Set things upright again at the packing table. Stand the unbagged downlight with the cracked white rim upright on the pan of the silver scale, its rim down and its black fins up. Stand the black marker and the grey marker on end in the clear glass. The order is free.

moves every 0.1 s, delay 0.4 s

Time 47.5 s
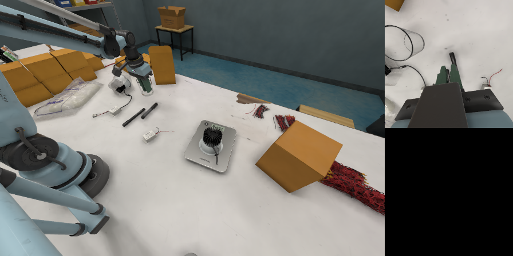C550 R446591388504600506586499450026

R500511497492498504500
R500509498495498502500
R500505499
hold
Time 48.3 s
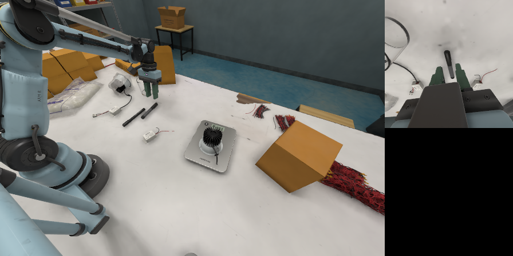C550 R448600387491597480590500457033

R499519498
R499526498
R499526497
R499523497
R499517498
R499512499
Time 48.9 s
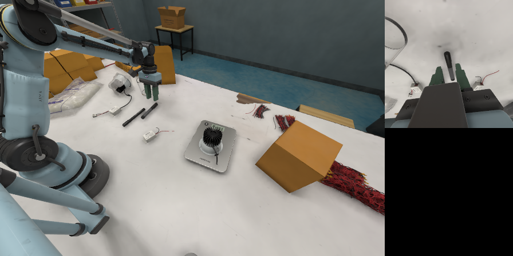C550 R448605386491597480590500457033

R499507500
R500503500
hold
hold
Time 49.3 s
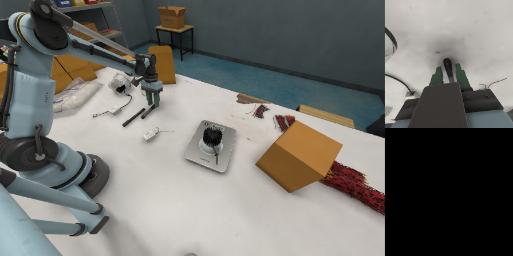C550 R447613385491597480590500457033

R500500500
hold
R500500500500501501467
hold
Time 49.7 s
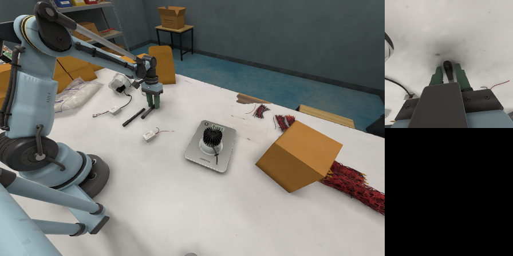C550 R447615385491597480590500457033

R500500500500500500500
hold
hold
hold
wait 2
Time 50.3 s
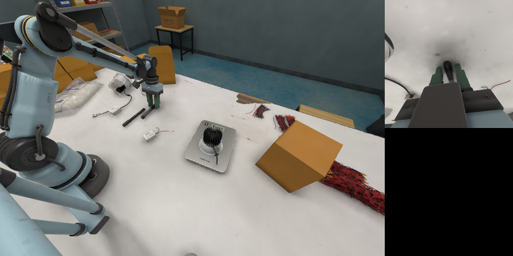C550 R447615385490597480590500457031

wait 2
R500493500
R500485500501500499500
R500477501505500498500
R499472503510499496500
R498468504514499494500
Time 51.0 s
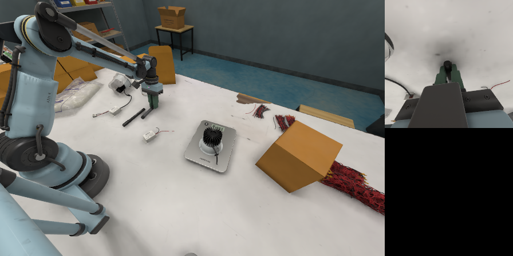C550 R447615385490597480590500457016

R497467505517499492500
R495468506518499492500
R494468507519499492500
R492467508519499492500
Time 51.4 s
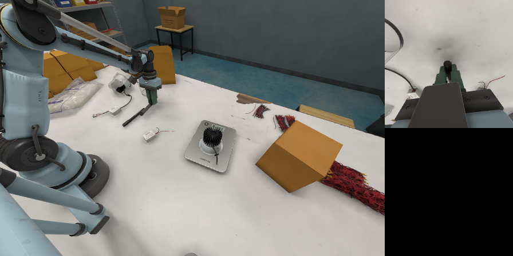C550 R447604386494599489591500458016

R491468509519499492500
R489468513519498491500
R488470515519498491500
R487472519519499492500
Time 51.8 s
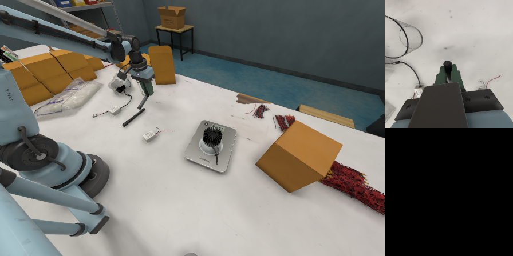C550 R445591388506599515591500459016

R488474523519499492500
R490476527519499492500
R491478530519499491500
R492481532519499492500
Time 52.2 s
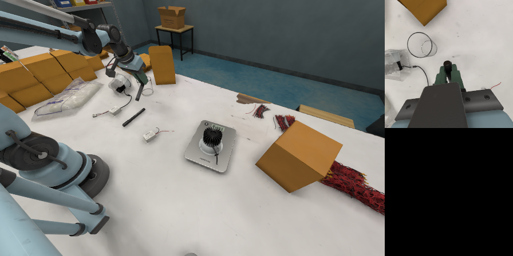C550 R440578394517590540592500461016

R492483533519498492500
R494485534519498491500
R495487534518499491500
R495492533516499493500
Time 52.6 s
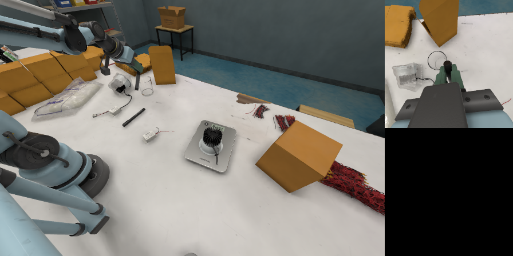C550 R437570404526576560592499462016

R496496530513499495500
R497503523508499497500
R498507514504500498500
R499506506502500499500
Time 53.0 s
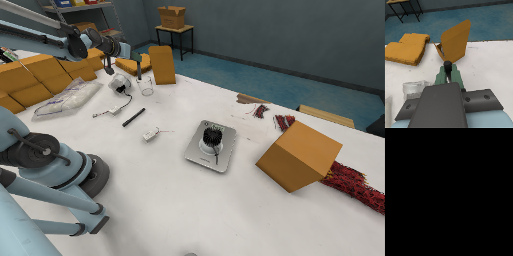C550 R434563419533551579593497463016

R500503502
hold
hold
hold
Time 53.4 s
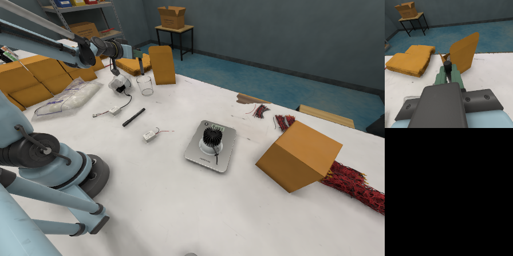C550 R433564428535541584593497463016

R500510500
R500522500
R500532500
R500538499499500500500
R500537499
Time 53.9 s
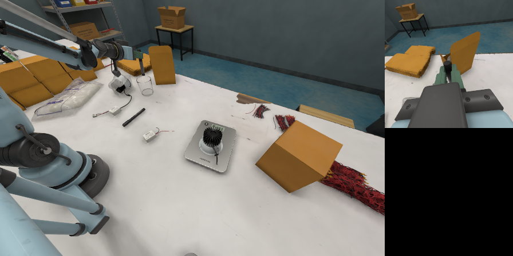C550 R433564428535541585593497464016

R500532500
R500523500
R500516500
R500510500
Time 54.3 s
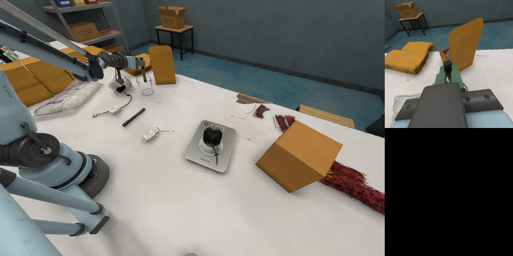C550 R433578428535541585593497463016

R500506500
hold
hold
hold
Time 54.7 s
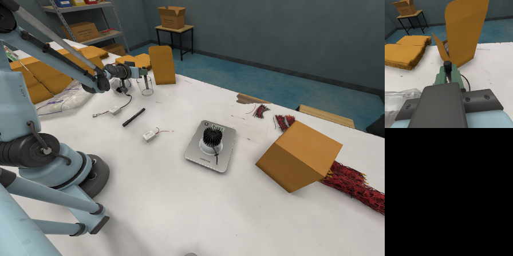C550 R433587428535541584593496464016

R500500500500500500518
hold
hold
hold
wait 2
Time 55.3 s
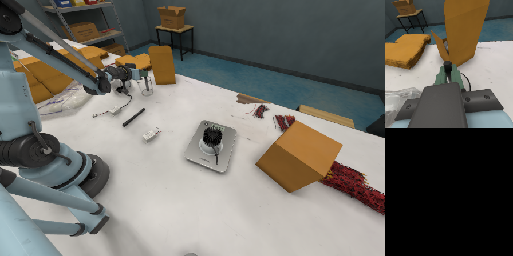C550 R433588428535541584593496464016

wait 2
R498495496
R496489491499500500500
R494483484497501502500
R493481477494502504500
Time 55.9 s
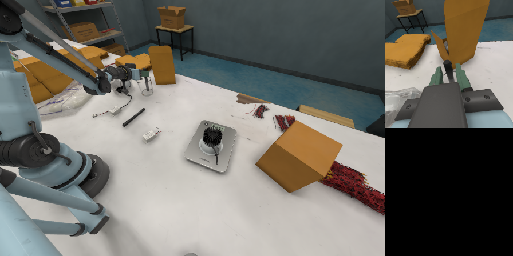C550 R433588428535541584593496464034

R492483467489502506500
R492488458486503507500
R492497453484504508500
R492505451484504508500
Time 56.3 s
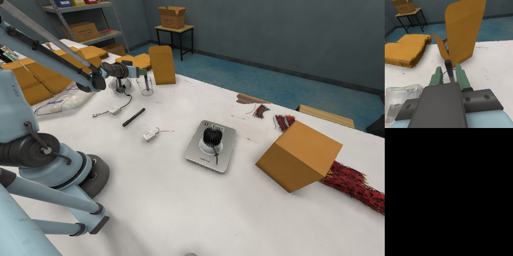C550 R431583423535544583593497463034

R493510451484504509500
R493512451484504509500
R493512451483504509500
R493512451483503508500
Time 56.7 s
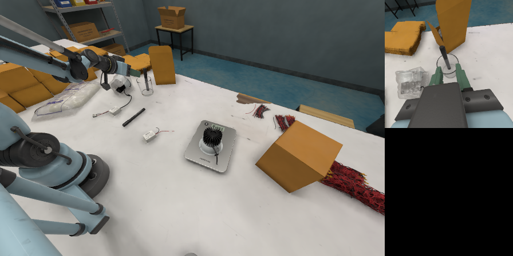C550 R427580403532565569591499458034

R493512450484504508500
R492513450484504509500
R492516451483504509500
R493518453483504508500
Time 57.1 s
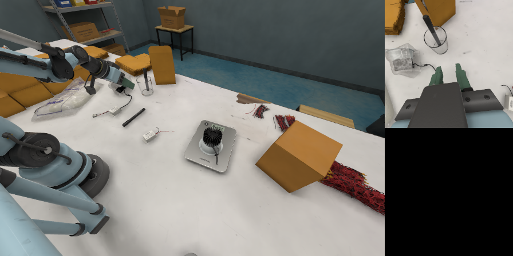C550 R424584385526581552589501454034

R495521461486503507500
R496523470490502505500
R498520482494502503500
R499515492
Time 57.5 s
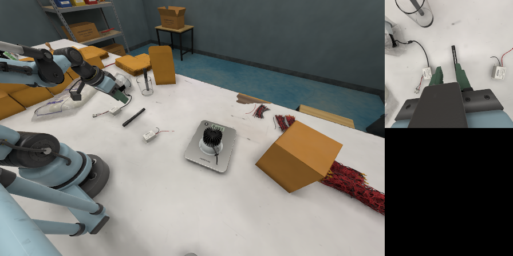C550 R420591363517594529586500449034

R500508498
R500503500
hold
hold
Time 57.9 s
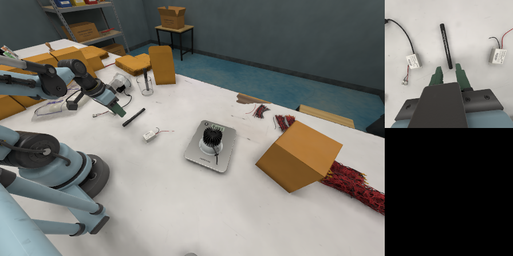C550 R419598354513597519585500447034

R501510501500499501500
R502520502
R502526504
R501526504500499500500
R501522503
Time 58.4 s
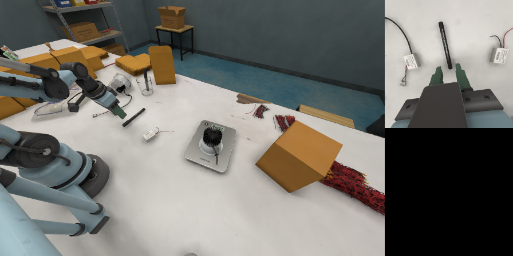C550 R419600354512597519585500447034

R501517501
R501511501
R501507500
R500503500
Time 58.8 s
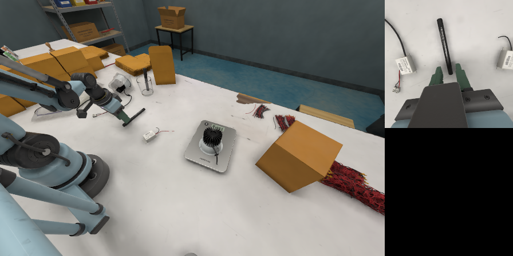C550 R420610356511597519586500448034

R500501500
hold
hold
R500500500500500500467
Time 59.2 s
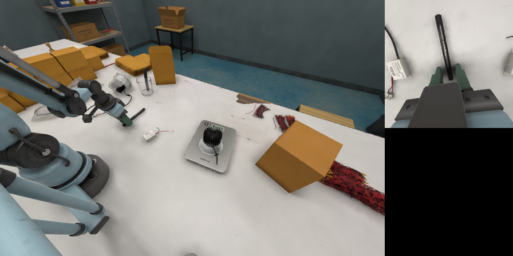C550 R420614356511597519586500448034

hold
hold
hold
hold
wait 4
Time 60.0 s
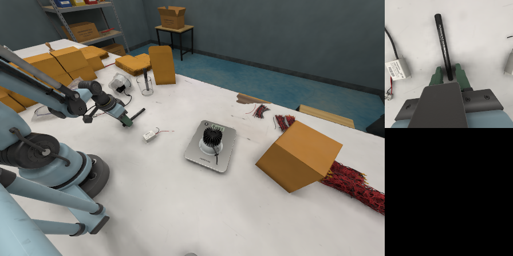C550 R420615356511597519586500448020

hold
R500495500
R500489500500500501500
R500482502499502503500
R500476503498504505500
R499472505497506510500
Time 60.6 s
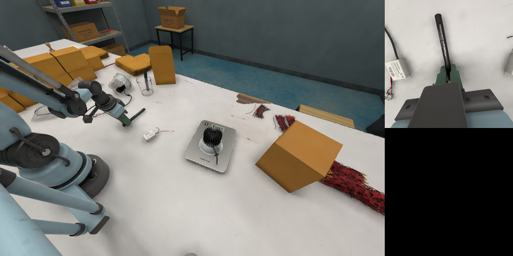C550 R420614356511597519586500448012

R498470506495508514500
R498470509495510516500
R498472511495510516500
R498474513495510516500
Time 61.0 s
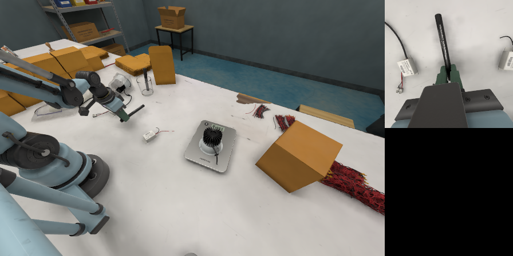C550 R420606357507598517584504445012

R499474516494510516500
R499475518494510516500
R500476519494510517500
R500478520495511517500
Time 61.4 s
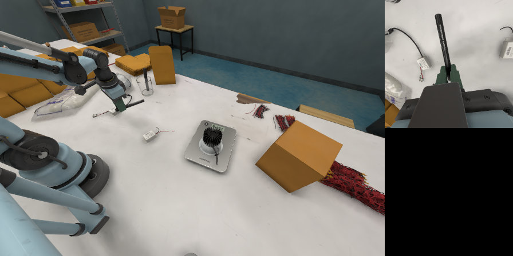C550 R419593361484598510571519432012

R500478522495511517500
R500480524495510516500
R501480525494510516500
R500481525494510516500
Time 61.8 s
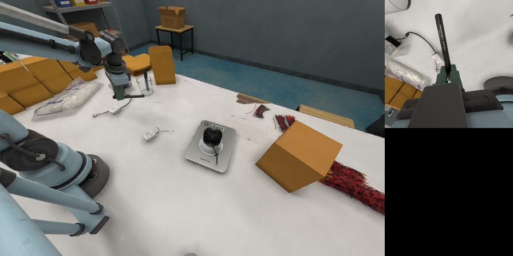C550 R419584368465593506557527423012

R501482525495511516500
R501482526495511517500
R502483527495510517500
R502483528495510516500
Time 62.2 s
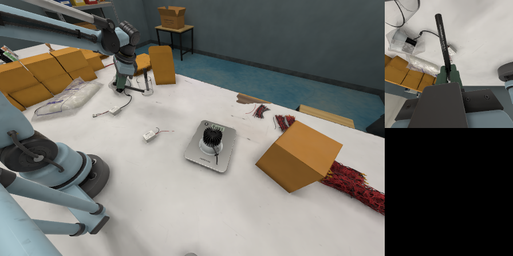C550 R420574379443582506536531412012

R502484528495510516500
R502485528495510516500
R502485529495510517500
R503486530494511516500
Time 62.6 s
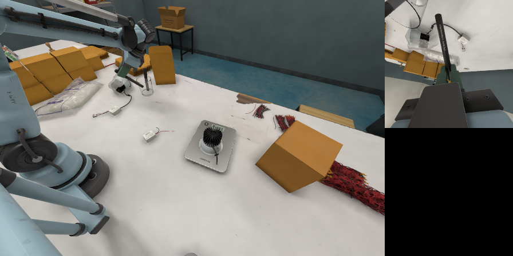C550 R420567390426567510515531406012

R503488530494511516500
R504492530496509514500
R504495529497507511500
R503501522498505507500
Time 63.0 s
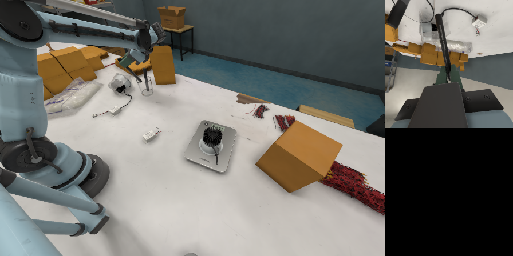C550 R422561402415549517495524403012

R501507514
R501507507500501501500
hold
R500500500
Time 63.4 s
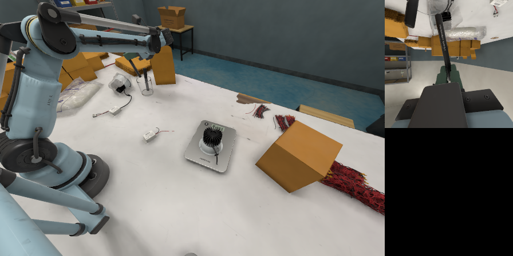C550 R423558412410537523482517403012

hold
hold
R500511500
R500522500
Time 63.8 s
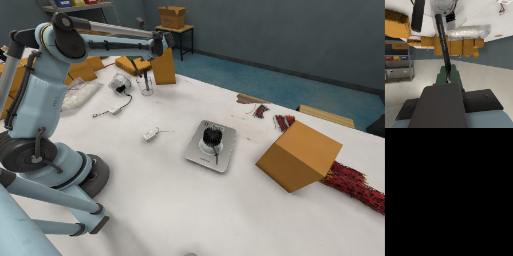C550 R423560415410535525480517403012

R500532500
R500538499
R500537499
R501532500
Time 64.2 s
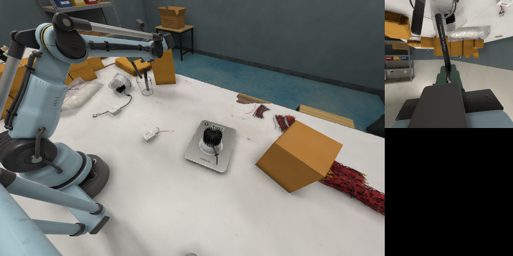C550 R423563415410535525480517403012

R501523500
R500516500
R500510500
R500506500
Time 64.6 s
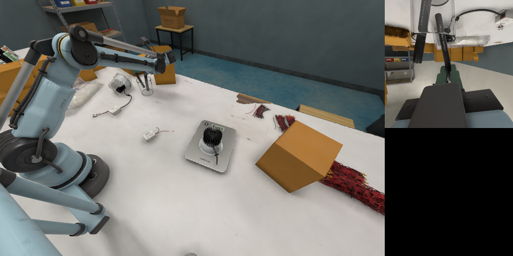C550 R423577415410535525480517403012

hold
R500502500
hold
hold
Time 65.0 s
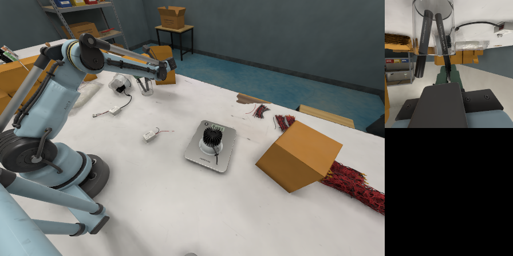C550 R423584415410535525480517403012

R500500500500500500500
hold
hold
hold
R500500500
hold
hold
hold
R500500500500500500521
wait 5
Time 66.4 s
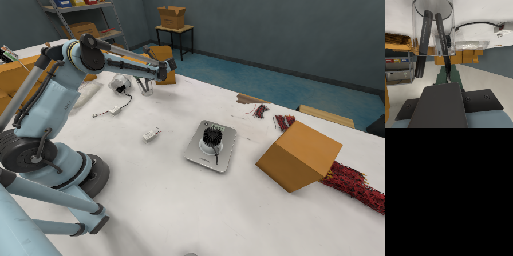C550 R423584414409535525480517403012

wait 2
R503496499500500499540
R508490498499500499540
R514480497499500500540
R518471496500500500540
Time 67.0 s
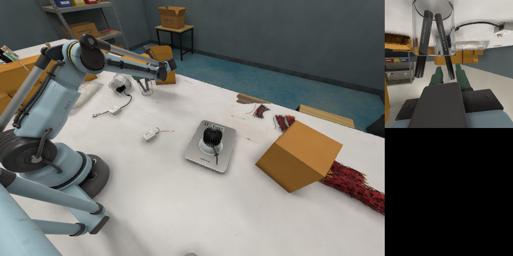C550 R423584414409535525480517403033

R522462494501500500540
R523457494500500500540
R520458495500500500538
R516463496
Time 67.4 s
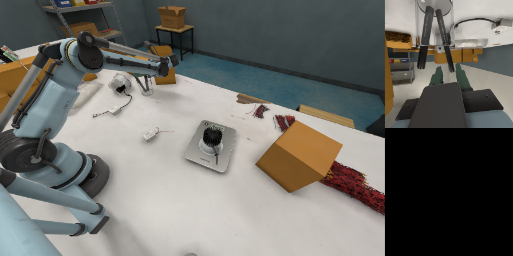C550 R428576413410535524480517403042

R511473497
R508482498
R504491499
hold
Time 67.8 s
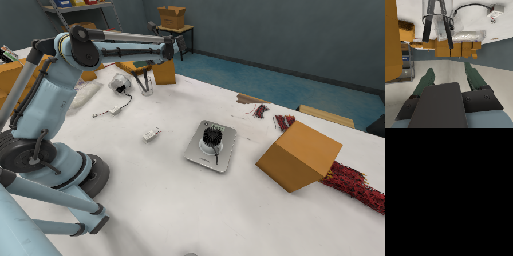C550 R436561411410536524481517403083

hold
hold
hold
hold
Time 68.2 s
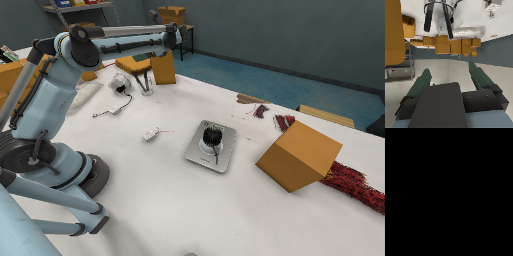C550 R439555410410536524481517403094

hold
hold
hold
hold
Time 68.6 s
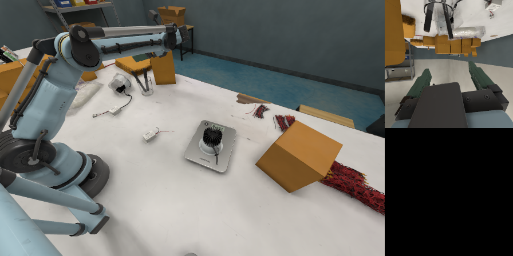C550 R439555410410536524481517403094

hold
hold
hold
hold
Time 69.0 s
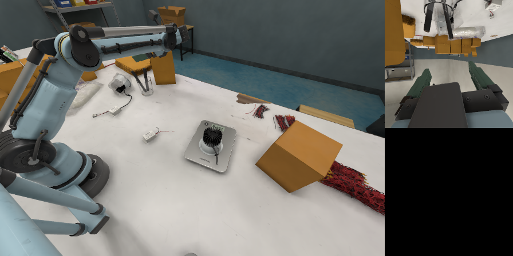C550 R439555410410536524481517403094

done
